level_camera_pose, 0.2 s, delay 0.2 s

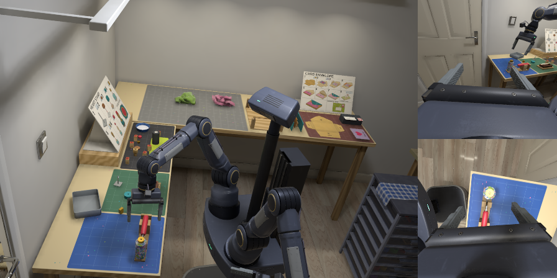R -126 1095 1111, 0 96 -28, -97 -7 -25, 110. L 198 1028 780, -97 7 24, 25 4 97, 110. Base. Camera 1285, 6 53 85, 99 -12 0
R469774528500596472403493475110 L549757445403507524525504597110 B500500500

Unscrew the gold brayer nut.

R467778518500600499408500460110 L549757445403507525525504597110
